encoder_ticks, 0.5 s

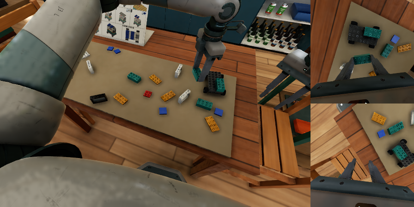R joints 123 56 -124 121 -77 76 -76, 503 -316 113, 0 0 -100, 71 71 0, 50. L joints 103 8 -103 89 103 -80 13, 595 -50 92, 0 0 -100, -90 -43 0, 62. Torso joints 552. Base. Camera 123 17 514, 52 15 -84, 27 -96 0
3451,2684,639,3428,1170,2915,1179,50,3220,2141,876,3055,3224,1142,2201,62,552,0,0,2048

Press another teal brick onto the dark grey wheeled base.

3450,2683,639,3429,1170,2914,1180,50,3202,2038,898,2978,3216,1131,2006,53,553,0,0,2048
